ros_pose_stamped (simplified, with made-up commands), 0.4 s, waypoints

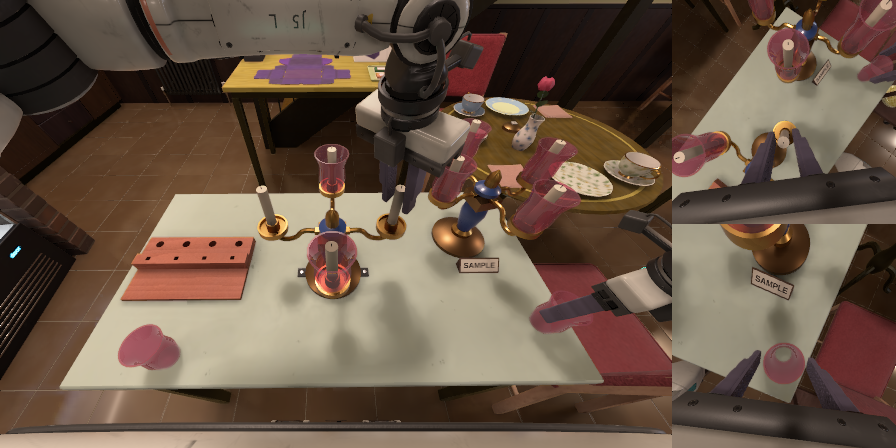R 324 -453 85, 14 4 -99, 26 -96 0, 84. L 450 -108 259, 15 -15 -98, -71 -71 -1, 31. Base. Head 0 50. Camera 147 0 552, 64 0 -77, 0 -100 0
right_pose: {position: {x: 0.3242, y: -0.4533, z: 0.0851}, orientation: {x: -0.989, y: -0.133, z: -0.070, w: 0.011}}
right_gripper: {position: 0.0838}
left_pose: {position: {x: 0.4497, y: -0.1078, z: 0.2590}, orientation: {x: 0.919, y: -0.380, z: 0.100, w: 0.038}}
left_gripper: {position: 0.0308}
base: {forward: 0.0000, left: 0.0000, turn_left: 0.000}
head: {pan: 0.000, tilt: 0.872}

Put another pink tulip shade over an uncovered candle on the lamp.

right_pose: {position: {x: 0.3241, y: -0.4533, z: 0.0854}, orientation: {x: -0.989, y: -0.133, z: -0.070, w: 0.011}}
right_gripper: {position: 0.0642}
left_pose: {position: {x: 0.4496, y: -0.1078, z: 0.2610}, orientation: {x: 0.919, y: -0.380, z: 0.100, w: 0.038}}
